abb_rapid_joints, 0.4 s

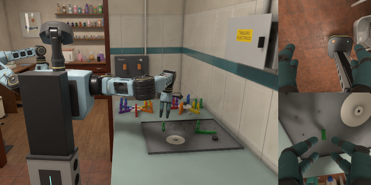R joints 80 138 -81 120 -78 91 -16, 167 -536 112, -3 10 -99, -100 1 3, 25, tips 19 -20 131, 19 21 131, -19 20 131, -19 -20 131. L joints 138 65 -119 113 114 -97 134, 406 283 226, 0 0 -100, 0 -100 0, 112, tips 19 66 131, 19 -66 131, -19 -66 131, -19 66 131. Torso joints 703. Base. Camera -1001 -493 582, 96 8 -28, 8 -100 -1
T_ROB_R: MoveAbsJ [80.2,137.7,-81.2,120.3,-77.9,91.5,-16.3], vmax, fine, tool0;
T_ROB_R: g_MoveTo 25.0;
T_ROB_R: Set_thumb [18.6,-20.4,130.9];
T_ROB_R: Set_index [18.6,20.9,130.6];
T_ROB_R: Set_middle [-18.6,20.3,130.8];
T_ROB_R: Set_ring [-18.6,-20.3,130.8];
T_ROB_L: MoveAbsJ [138.2,65.1,-118.8,112.7,113.5,-97.4,134.2], vmax, fine, tool0;
T_ROB_L: g_MoveTo 111.7;
T_ROB_L: Set_thumb [18.6,66.1,131.0];
T_ROB_L: Set_index [18.6,-66.1,131.0];
T_ROB_L: Set_middle [-18.6,-66.1,131.0];
T_ROB_L: Set_ring [-18.6,66.1,131.0];
Set_torso [703.4];
Set_base [0.0,0.0,0.0];

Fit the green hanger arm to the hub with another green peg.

T_ROB_R: MoveAbsJ [81.5,138.2,-83.0,120.8,-76.7,91.8,-27.5], vmax, fine, tool0;
T_ROB_R: g_MoveTo 25.1;
T_ROB_R: Set_thumb [18.7,-20.3,131.0];
T_ROB_R: Set_index [18.6,21.0,130.6];
T_ROB_R: Set_middle [-18.6,19.4,131.2];
T_ROB_R: Set_ring [-18.6,-20.0,131.0];
Set_base [-0.1,-0.1,0.0];
